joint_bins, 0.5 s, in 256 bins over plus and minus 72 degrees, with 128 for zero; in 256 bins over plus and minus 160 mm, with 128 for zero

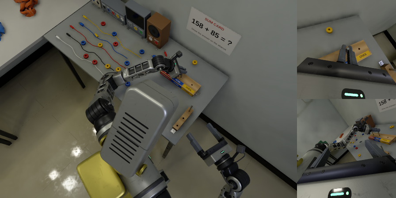R joints 27 32 -5 132 -72 68 0, 329 -63 321, 4 100 -7, 90 -7 -44, 110. L joints 26 43 -17 104 -132 64 3, 563 273 97, 71 -26 -66, -35 -94 0, 7. Torso joints 350. Base. Camera 45 -114 1092, 23 33 -92, 83 -56 1

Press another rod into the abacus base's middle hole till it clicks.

128 128 129 129 128 128 128 255 128 130 130 132 130 131 130 0 128 128 128 128
